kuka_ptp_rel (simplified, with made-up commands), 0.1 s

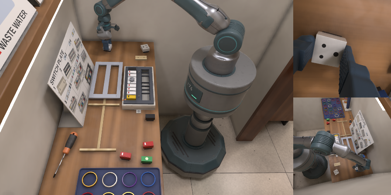R joints 48 57 72 6 52 -18, 497 -490 885, 6 7 -100, 55 83 9, 44. Torso joints 226. Base. Camera 766 616 1731, -30 -57 -76, -91 42 4

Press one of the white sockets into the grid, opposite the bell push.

PTP_REL {A1 -0.14, A2 -0.97, A3 0.85, A4 0.04, A5 0.02, A6 0.87}
GRIP(33.7)
